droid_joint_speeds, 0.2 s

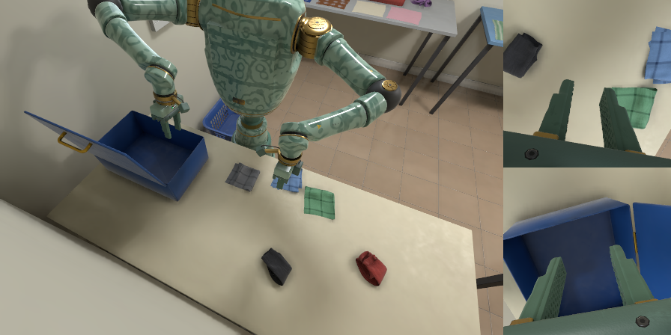R joints 112 26 -115 106 116 -81 10, 456 -101 352, 17 0 -99, 99 0 17, 45. L joints 84 61 -90 106 110 -97 -15, 451 318 293, 8 0 -100, -100 0 -8, 27. Torso joints 460. Base. Camera 855 385 960, -51 -23 -83, -42 91 1

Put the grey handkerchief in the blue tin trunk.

[-0.26, -0.42, -0.08, 0.07, -0.25, 0.19, 0.47, 0.59, 0.00, 0.00, 0.00, 0.01, 0.00, 0.00, 0.01, 0.75, 0.000, 0.000, 0.000, 0.00]
